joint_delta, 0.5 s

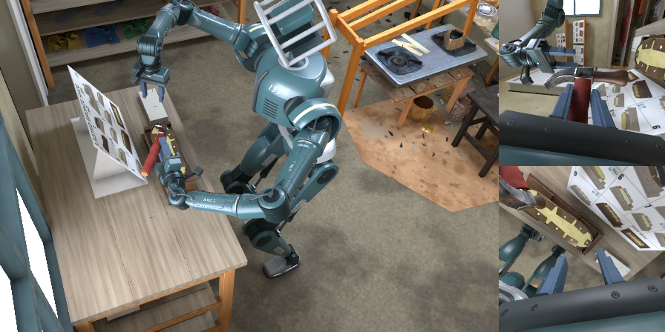R joints 114 30 -93 86 -71 100 7, 481 -127 295, 2 -1 -100, 78 -63 2, 48. L joints 82 43 -101 84 20 55 140, 508 43 238, -3 -99 16, 21 -16 -96, 29. Torso joints 354. Base. Camera 763 1140 1476, -30 -57 -77, -91 40 7

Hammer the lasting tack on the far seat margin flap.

R519312510344529508512500 L500500501501502500499471 B500500500
